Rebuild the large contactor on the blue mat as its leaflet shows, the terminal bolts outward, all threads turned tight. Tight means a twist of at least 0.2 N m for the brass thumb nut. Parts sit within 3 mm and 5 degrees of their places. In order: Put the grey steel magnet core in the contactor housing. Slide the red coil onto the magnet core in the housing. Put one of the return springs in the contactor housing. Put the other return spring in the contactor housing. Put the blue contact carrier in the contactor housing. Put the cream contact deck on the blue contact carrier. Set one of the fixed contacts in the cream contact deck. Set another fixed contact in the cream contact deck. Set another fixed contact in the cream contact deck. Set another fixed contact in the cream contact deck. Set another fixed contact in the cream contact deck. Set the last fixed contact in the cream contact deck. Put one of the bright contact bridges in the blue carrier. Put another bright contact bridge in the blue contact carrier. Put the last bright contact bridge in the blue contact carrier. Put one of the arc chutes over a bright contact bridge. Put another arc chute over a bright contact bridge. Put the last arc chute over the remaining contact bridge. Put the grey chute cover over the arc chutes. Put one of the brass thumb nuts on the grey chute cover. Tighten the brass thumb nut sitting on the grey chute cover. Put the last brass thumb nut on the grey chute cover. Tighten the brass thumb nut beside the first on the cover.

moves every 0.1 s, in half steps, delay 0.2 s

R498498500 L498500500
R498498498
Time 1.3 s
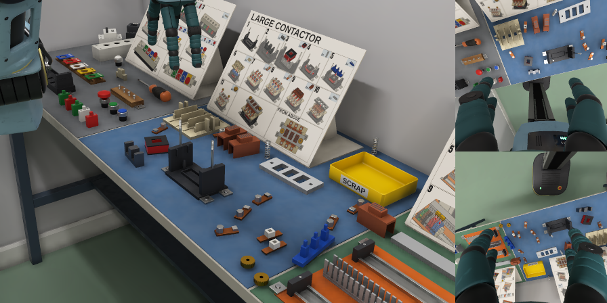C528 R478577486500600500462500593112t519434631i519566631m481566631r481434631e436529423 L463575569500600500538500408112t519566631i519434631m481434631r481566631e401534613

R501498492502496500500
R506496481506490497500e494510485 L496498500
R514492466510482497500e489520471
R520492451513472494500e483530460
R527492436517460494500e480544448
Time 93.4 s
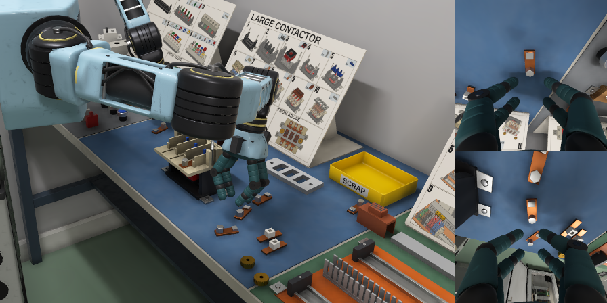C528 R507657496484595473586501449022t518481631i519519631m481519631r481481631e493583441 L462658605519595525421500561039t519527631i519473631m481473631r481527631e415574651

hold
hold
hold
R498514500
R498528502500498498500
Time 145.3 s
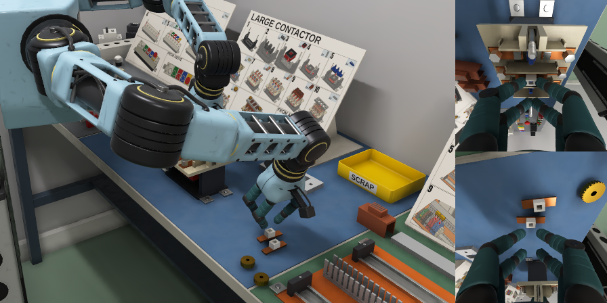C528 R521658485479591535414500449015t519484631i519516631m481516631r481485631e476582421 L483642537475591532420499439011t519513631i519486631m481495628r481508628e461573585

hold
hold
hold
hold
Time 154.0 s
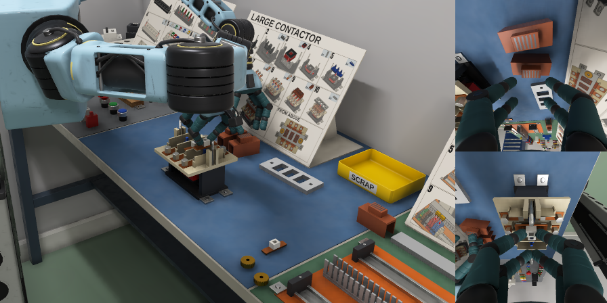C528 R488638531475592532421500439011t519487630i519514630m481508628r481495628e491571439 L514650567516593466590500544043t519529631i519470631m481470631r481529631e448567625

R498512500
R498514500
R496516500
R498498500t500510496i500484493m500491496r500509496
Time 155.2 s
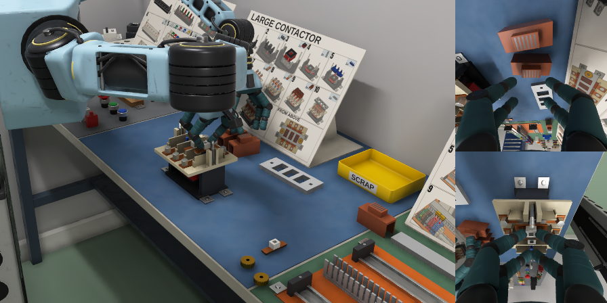C528 R488640531477592530421500438011t519487630i519514630m481507628r481496628e491572440 L514650567516593466590500544043t519529631i519470631m481470631r481529631e448567625

R498496500
R496496500500502498500
R496496500500504496500
R496496500499506494500
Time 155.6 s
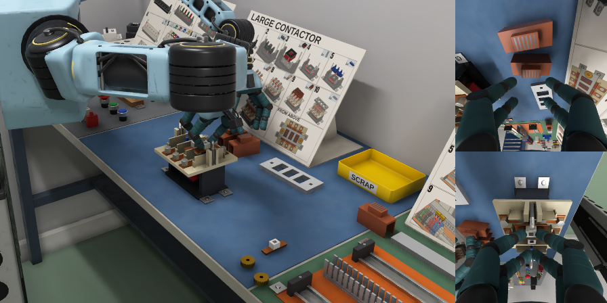C528 R488639531477592531421501438011t519486631i519514630m481508628r481495628e491572440 L514650567516593466590500544043t519529631i519470631m481470631r481529631e448567625

Ri500489495m500496498r500503498
R496500498t500507498i500490496
R498504500
R498508500
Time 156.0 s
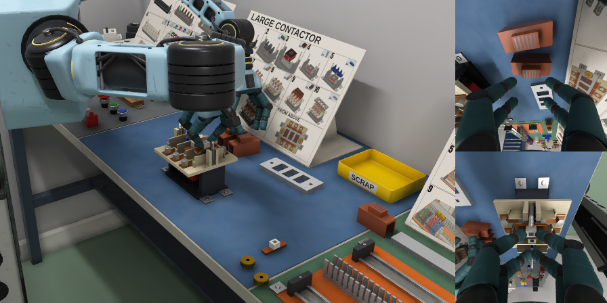C528 R488639531480593531420502440011t519486631i519514630m481508628r481495628e491571439 L514650567516593466590500544043t519529631i519470631m481470631r481529631e448567625

R498512500m500497499
R498514500
R498514500
R498514500
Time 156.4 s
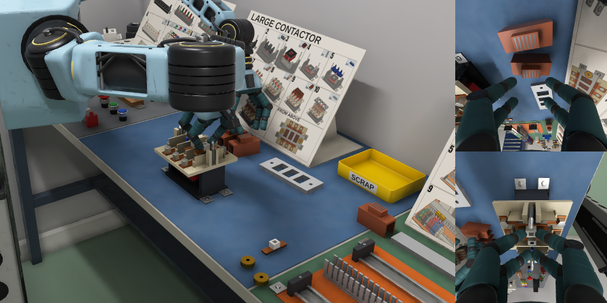C528 R488641531480593531420502441011t519486631i519514630m481508628r481495628e491572440 L514650567516593466590500544043t519529631i519470631m481470631r481529631e448567625

hold
R496504500500500498500
hold
Rt500506497i499491496m500497499r500503499
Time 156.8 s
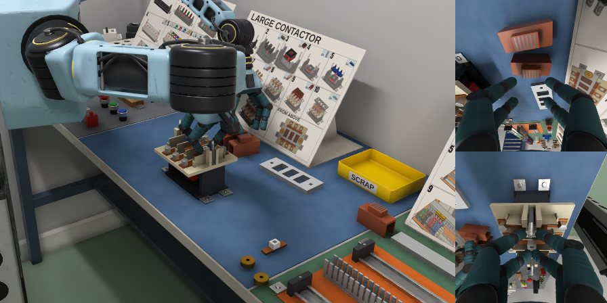C528 R488642531480593531420502441011t519486631i519514630m481508628r481495628e491572440 L514650567516593466590500544043t519529631i519470631m481470631r481529631e448567625

R498500500
hold
Ri499489496m500496498r500504498
hold
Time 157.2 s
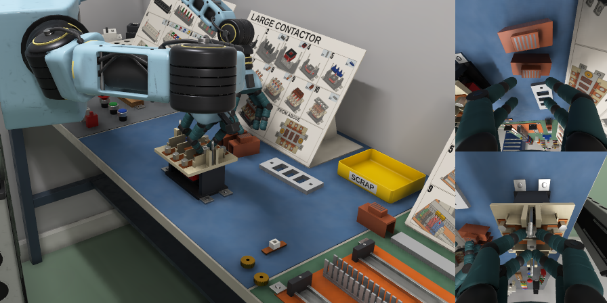C528 R488643531481593531420503441011t519487630i519514630m481508629r481495628e491572440 L514650567516593466590500544043t519529631i519470631m481470631r481529631e448567625

Rt500503499i500495498m500498499r500502499
Rt500499500i500501500m500501500r500499500
R498498500t500497500i500503500m500503500r500497500
Rt500495500i500505500m500505500r500495500
Rt500494500i500506500m500508501r500490501
Rt500496500m500509502r500489502
Rm500507502r500491502
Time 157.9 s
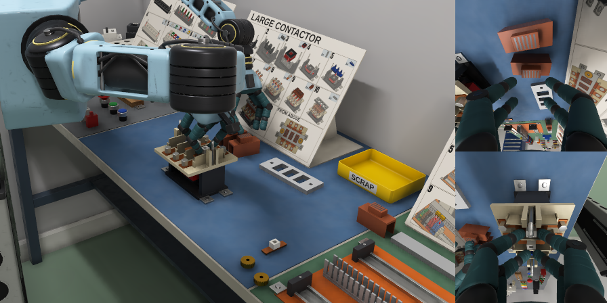C528 R488642531480593531420503441021t519482630i519518630m481512629r481490628e491572440 L514650567516593466590500544043t519529631i519470631m481470631r481529631e448567625

Ri500502501m500505502r500494502
Rm500503501
Rt500500501r500498501
R498490500
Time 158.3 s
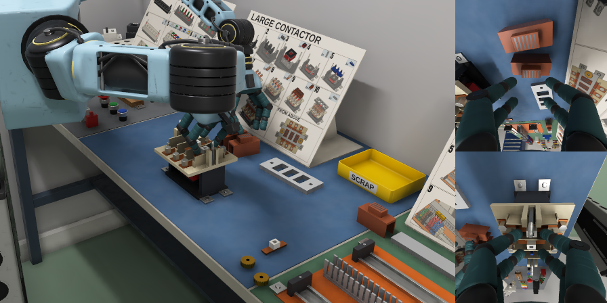C528 R488642531480593531420503441026t519480630i519522631m481519631r481481631e491572440 L514650567516593466590500544043t519529631i519470631m481470631r481529631e448567625

R498476500m500501500r500499500
R503450492
R512424478i500499500
R532434446500500502500
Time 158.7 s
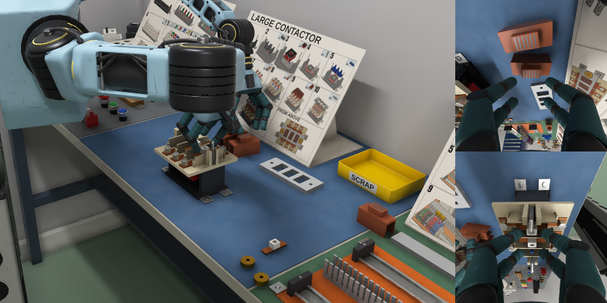C528 R488639530481593531420503441026t519480631i519522631m481520631r481480631e491572439 L514650567516593466590500544043t519529631i519470631m481470631r481529631e448567625

R555468407500500504500
R576510376i500499500
R586538361500500504500
R589554354500498504500
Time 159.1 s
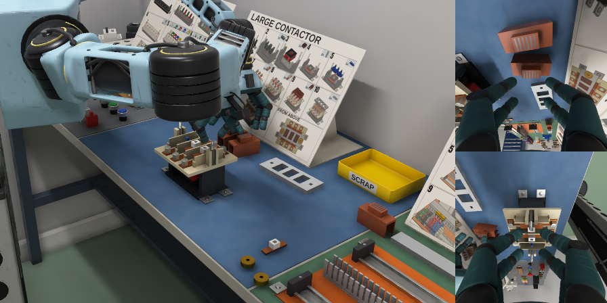C528 R494632522480593531419503441026t519480631i519521631m481520631r481480631e486571433 L514650567516593466590500544043t519529631i519470631m481470631r481529631e448567625

R591562352500498504500
R591564352500498504500
R589564354500500504500
R577568370e491508493 Le500502500
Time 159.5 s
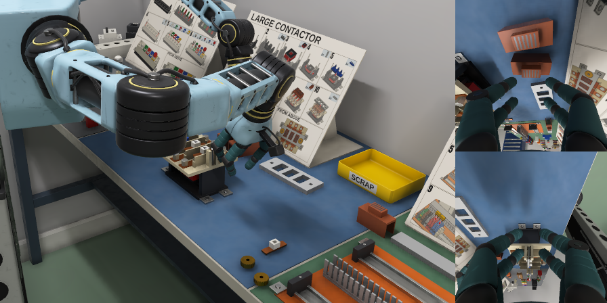C528 R510641497477592533420501440025t519480631i519521631m481520631r481480631e474579420 L514650567516593466590500544043t519529631i519470631m481470631r481529631e448567625

R564574392
R544570426498500500500
R525562457
R510544479
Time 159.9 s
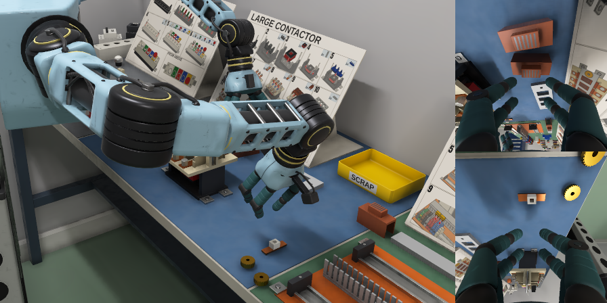C528 R521652479475591534420500440025t519480631i519521631m481520631r481480631e473581419 L514650566516593466590500544043t519529631i519470631m481470631r481529631e448567625

R501526492
hold
hold
R498500500
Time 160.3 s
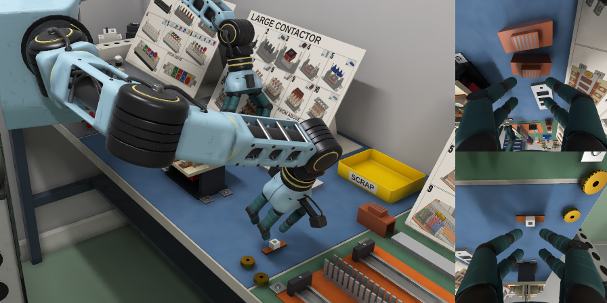C528 R523657476475591533420500440025t519480631i519521631m481520631r481480631e474581420 L514650567516593466590500544043t519529631i519470631m481470631r481529631e448567625

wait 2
R498508502
R500520504
R500528504
R500528502500500498500
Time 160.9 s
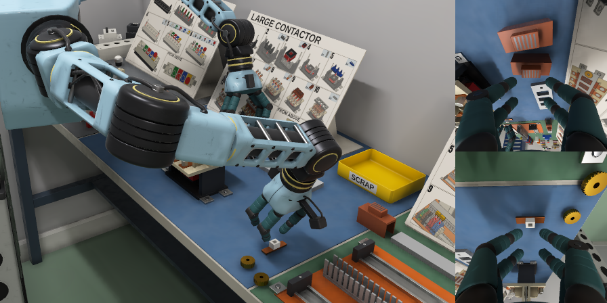C528 R523658476475591533420500440025t519480631i519521631m481520631r481480631e475582421 L514650567516593466590500544043t519529631i519470631m481470631r481529631e448567625

R498520500
R498510500
hold
hold
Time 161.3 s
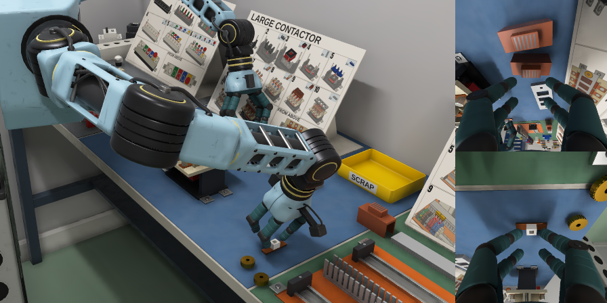C528 R523662477476591533420500440025t519480631i519521631m481520631r481480631e476582421 L514650567516593466590500544043t519529631i519470631m481470631r481529631e448567625

hold
R496500502t500506500i500495500m500495500r500505500
hold
Rt500506500i500495500
Rt500505500i500495500m500495500r500505500
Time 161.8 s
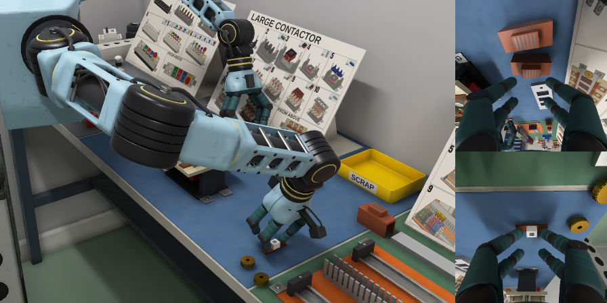C528 R523663477476591533420500440018t519484631i519518631m481518631r481483631e476582422 L514650567516593466590500544043t519529631i519470631m481470631r481529631e448567625

R498500500i500495500m500495500r500504500
Rt500502499i500498499m500499500r500501500
Rt500508496i500488495m500491496r500509496
R498498500500498500500t500514493i500479490m500483491r500517491
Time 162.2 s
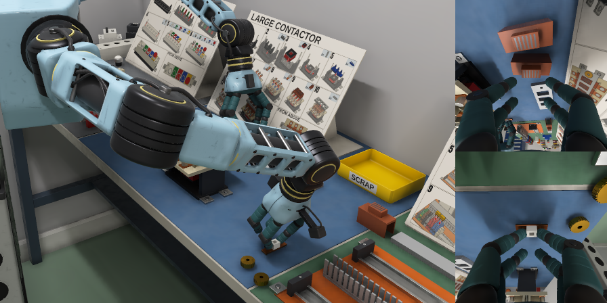C528 R523663477476591533420500440013t518486632i519516632m481513631r481487631e476582422 L514650567516593466590500544043t519529631i519470631m481470631r481529631e448567625

R496482502t500515493i500477489m500481490r500519490
R495460505500494500500t500513495i500480491m500489495r500511495
R490422515500480500500t500508497i500486494m500496499r500504499
R479392531500460500500t500507498i500488496m500498500r500502500
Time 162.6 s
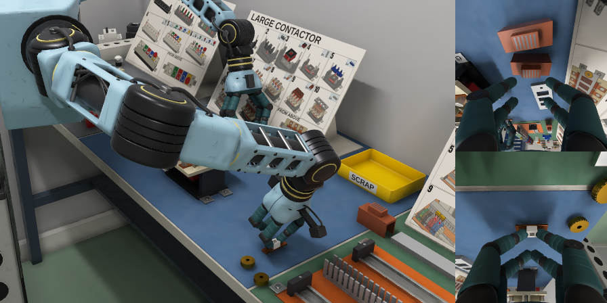C528 R523661477476591532421500439010t518488630i519515631m481506627r481494627e476582421 L514650566516593466590501544043t519529631i519470631m481470631r481529631e448567625

R466382552500430500500t500508497i500486495m500497499r500503499
R454388572500402500500t500509496i500484493m500494497r500506497e550462546
R446408585500380500500t500511496i500483493m500493497r500507497
R442430591498370502500t500511495i500481492m500492496r500508496
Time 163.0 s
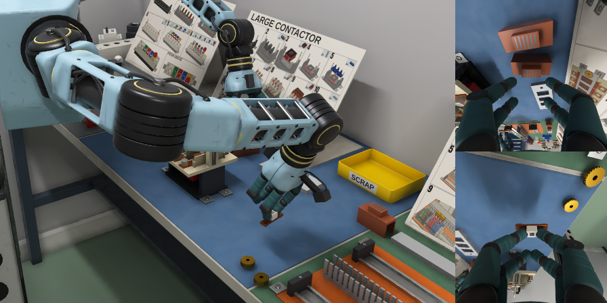C528 R519645483468592524442501418011t518488631i519515631m481506628r481494628e478579423 L514650566516593466590500544043t519529631i519470631m481470631r481529631e448567625

R439446594498368502500t500512495i500480491m500490495r500510495
R437454594498368502500t500513494i500478490m500489494r500511494
R434458592500368502500t500509497i500484494m500495498r500505498e561462606
R434460592500368502500t500507498i500487495m500497499r500503499
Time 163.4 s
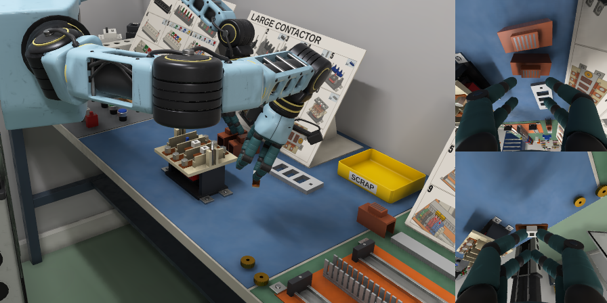C528 R510635497460592496509500400010t518488631i519515631m481506628r481494628e489573436 L514650567516593466590501544043t519529631i519470631m481470631r481529631e448567625

R434462592500370502500t500509497i500485494m500495498r500505498
R434462592500370500500t500511496i500483493m500493497r500507497
R432462593500370500500t500511495i500482492m500492496r500508496
R432462593500370502500t500512495i500481492m500491496r500509496e516460619
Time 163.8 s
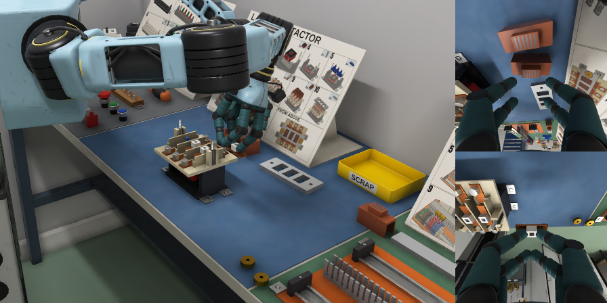C528 R501629510472591470572499430011t518488631i519515631m481506628r481494628e497567453 L514650567516593466590500544043t519529631i519470631m481470631r481529631e448567625

R432464591500370502500t500511495i500482492m500492496r500508496e502446619
R432470589500370502500m500493496r500507496e493446614
R432488587500370500500t500510496i500483493r500507497e491464608
R435512582500374502500e491486598
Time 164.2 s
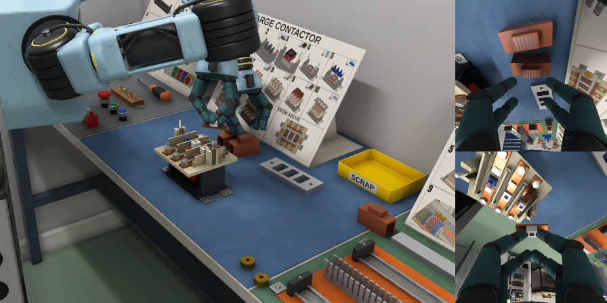C528 R491624525498591459600500494010t518488631i519515631m481506628r481494628e498560472 L514650567516593466590501544043t519529631i519470631m481470631r481529631e448567625

R446548569500396502500i500482492r500507496
R460576551500422502500
R475582529502452502500
R488570514
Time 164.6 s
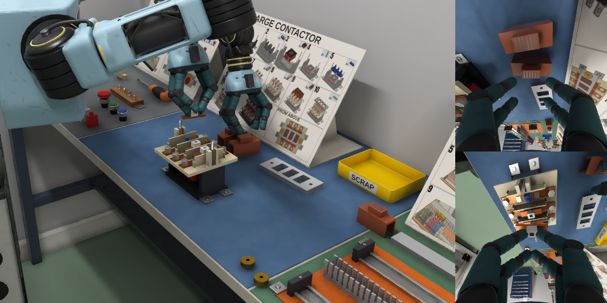C528 R483628537521591464586500552011t518488631i519515631m481506628r481494628e497559487 L514650567516593466590500544043t519529631i519470631m481470631r481529631e448567625

R494544503502490500500t500511495i500481491m500491496r500508496
R496522498
Rt500510496i500483492m500494497r500506497
Rt500506498i500488496m500499500r500501500
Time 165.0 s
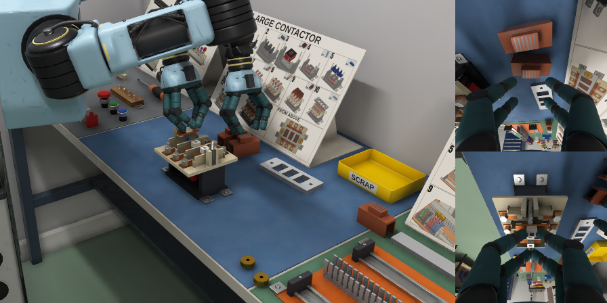C528 R482637538525591467579500561010t518488631i519515631m481506628r481494628e498563490 L514650567516593466590500544043t519529631i519470631m481470631r481529631e448567625

Rt500505498i500490496m500501500r500500501
hold
Rr500501500
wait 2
R500500498
hold
Rt500507498m500498499r500502499
hold
R498498498
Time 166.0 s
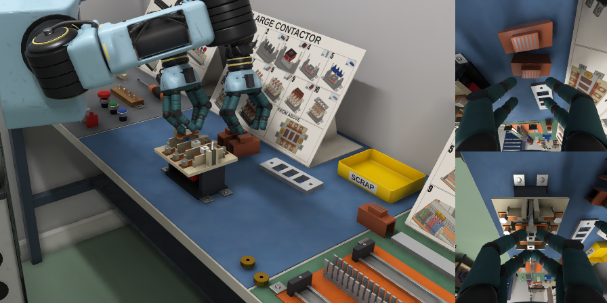C528 R482638538525591467579500561011t518487631i519515631m481508628r481493629e498564490 L514650567516593466590500544043t519529631i519470631m481470631r481529631e448567625

hold
hold
R498500498500498502500t500506498m500499500r500500499
R498500498498496504500
R498504498496494504500
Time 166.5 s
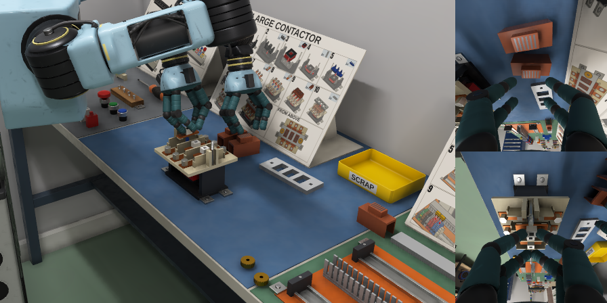C528 R482638538525591467579500561011t518487631i519515631m481507628r481493628e498564490 L514650567516593466590500544043t519529631i519470631m481470631r481529631e448567625

R498506498
R498510498
R498512498
R498512498
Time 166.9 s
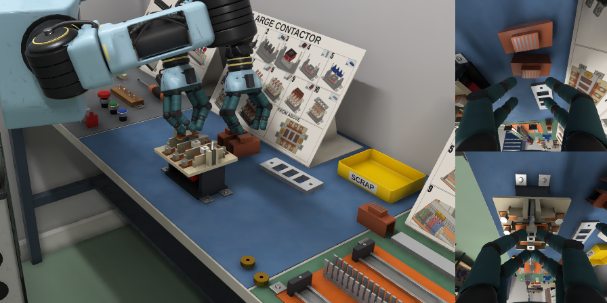C528 R482638538524591467578503563011t518487631i519515631m481507628r481493628e498564490 L514650567516593466590500544043t519529631i519470631m481470631r481529631e448567625

R498512498
R498514500
R498514500
R498514500
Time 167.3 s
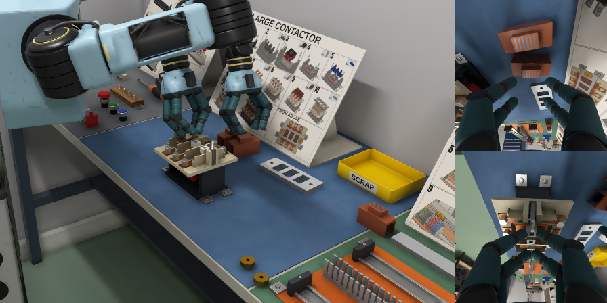C528 R482640538524591467578503563011t518487631i519515631m481507628r481493628e498565491 L514650567516593466590500544043t519529631i519470631m481470631r481529631e448567625

hold
hold
Rt500507497i500489496m500498499r500502499
Rt500508497i500487495m500496498r500504499
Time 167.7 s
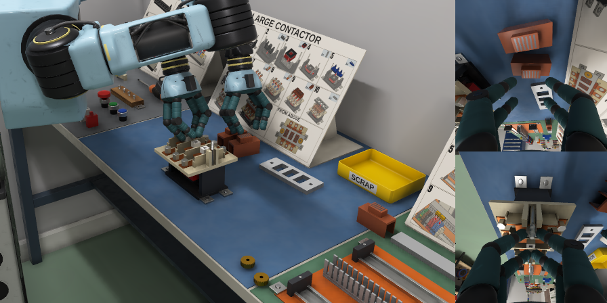C528 R482642538524591467578503563011t518487631i519515631m481507628r481493628e498566491 L514650567516593466590500544043t519529631i519470631m481470631r481529631e448567625

R500502498t500510496i500485494m500494497r500506498
Rt500511495i500482492m500492496r500508496
Rt500513494i500480491m500490495r500510495
Rt500514494i500478490m500489494r500511494 L498504498
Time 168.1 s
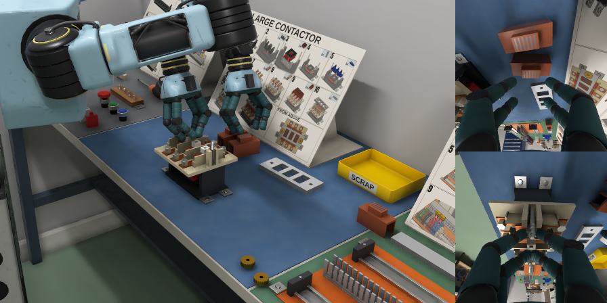C528 R482642538524591467578503563011t518488631i519514631m481506628r481494628e499566491 L514650567516593466590500544043t519529631i519470631m481470631r481529631e448567625

Ri500477489m500488494r500512494 L498516498
Rt500514494m500487494 L498526498
Rr500512494 L498530498
L498526498
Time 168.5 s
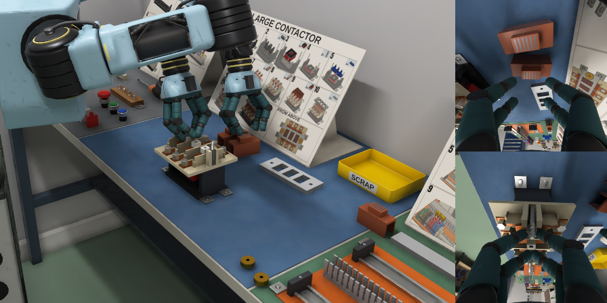C528 R482642538524591467578503563010t518488631i519514631m481506627r481494627e499566491 L514652567516593466590500544043t519529631i519470631m481470631r481529631e448568625

hold
hold
Rt500513494i500478489m500489494r500511494
hold
